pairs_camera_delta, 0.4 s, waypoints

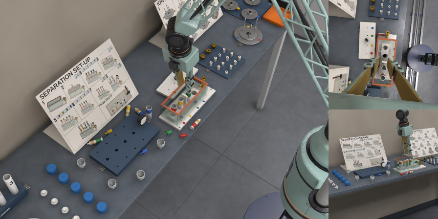R 87 -114 1797, 11 48 87, 78 50 -38, 33. Camera 1492, 1 -62 -78

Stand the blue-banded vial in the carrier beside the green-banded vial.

position x=-100 y=+34 z=-33 rotation rx=+0.0 ry=+3.9 rz=+4.5
